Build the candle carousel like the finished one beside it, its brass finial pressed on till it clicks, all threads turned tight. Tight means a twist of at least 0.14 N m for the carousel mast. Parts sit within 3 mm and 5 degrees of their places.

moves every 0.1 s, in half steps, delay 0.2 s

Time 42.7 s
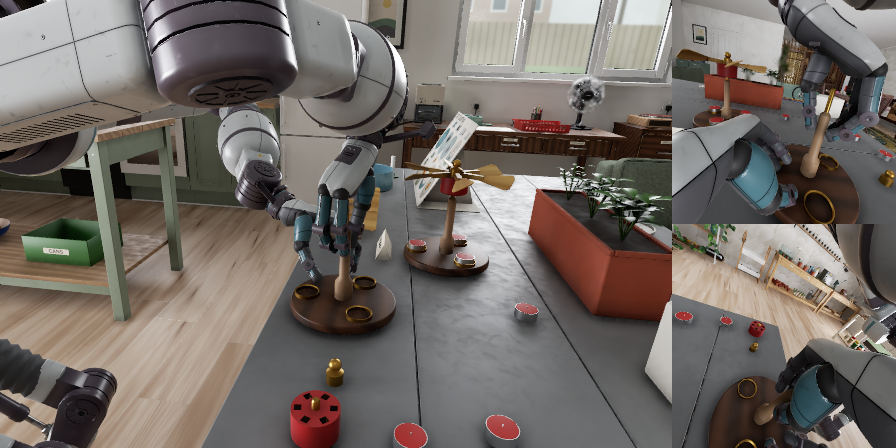C520 R509568424500600500439500421017t521539654i533576655m509576655e478491350 L502591438518571432402515489033t523468653i534415655m509415655e426517572

Ri500495500m500494500
R503502501500502500500t500501500
R503502501500504500500t500500501i500494500m500495500
R503502501500506500500i500494500m500494500
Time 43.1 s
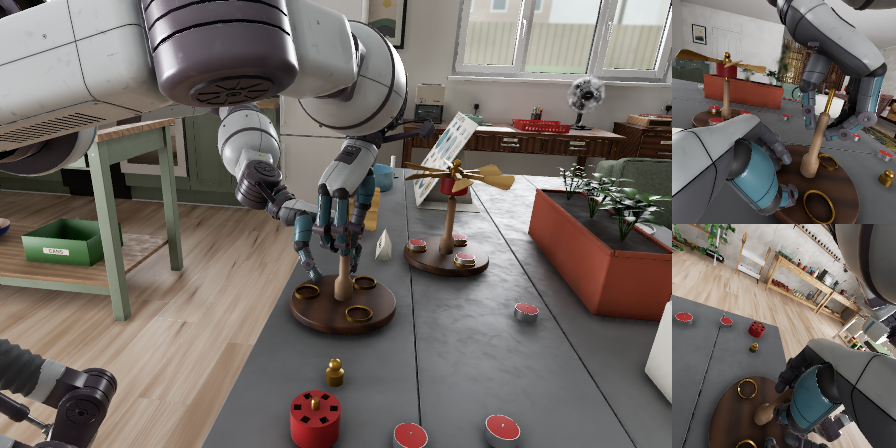C520 R509568424500600500438500421014t521539653i533574655m509573655e478491351 L502591438518571432402515489033t523468653i534415655m509415654e426517572

R502504499501508502500i500494500m500499500
R503504501501512502500t501505499i500498499m499498499e499498498 Lm500501500
R503504501500522500500t501511497i499498498m499497497
R504502502500534500500t502514496i499498498m499495497
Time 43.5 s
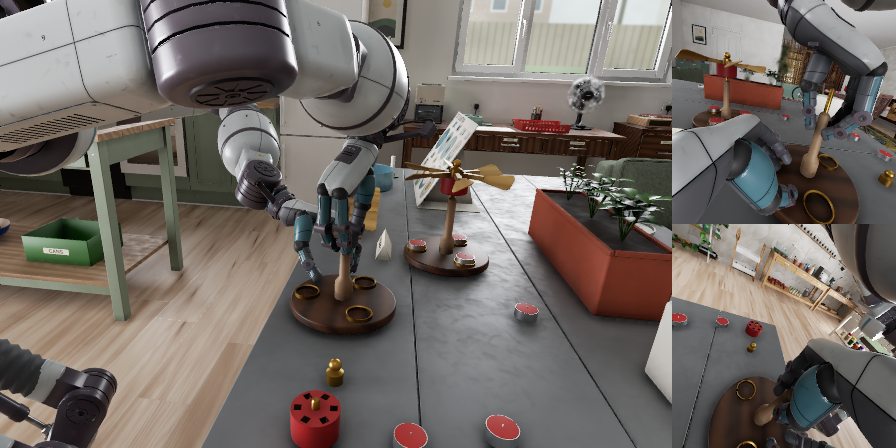C520 R509568424500600500435500424010t521538654i534568655m510570655e478491351 L502591438518571432402515489033t523468653i534415655m509415654e426517572

R503502501500566500500t501510497m500497498e499510479
R502502499500598500500i499496498m500497499e494508461
R502502499501620502500t502509497i499495498e486504438
R503502501503626501500t502511497m500496499
